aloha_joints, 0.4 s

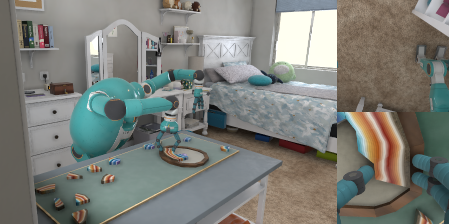R joints 112 70 -73 111 -82 92 44, 478 -184 40, -6 -4 -100, -92 -39 7, 45, tips 0 -31 146, 12 30 147, -12 30 147. L joints 58 106 -16 112 -73 95 -57, 428 406 110, 0 0 -100, 0 -100 0, 126, tips 0 75 145, 12 -74 147, -12 -74 147. Torso joints 343. Base. Camera 1044 -1413 575, -40 88 -25, 91 42 2
[1.013, 1.855, -0.273, 1.948, -1.272, 1.657, -0.996, 1.00, 0.000, 0.075, 0.145, 0.012, -0.074, 0.147, -0.012, -0.074, 0.147, 1.963, 1.218, -1.280, 1.935, -1.425, 1.605, 0.766, 0.35, 0.000, -0.031, 0.146, 0.012, 0.030, 0.147, -0.012, 0.030, 0.147, 0.343, 0.000, 0.000, 0.000]

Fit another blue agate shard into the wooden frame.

[1.013, 1.855, -0.273, 1.948, -1.273, 1.657, -0.996, 1.00, 0.000, 0.075, 0.145, 0.012, -0.074, 0.147, -0.012, -0.074, 0.147, 1.994, 1.224, -1.258, 1.926, -1.391, 1.642, 0.763, 0.36, 0.000, -0.032, 0.146, 0.012, 0.030, 0.147, -0.012, 0.031, 0.147, 0.343, 0.000, 0.000, 0.000]
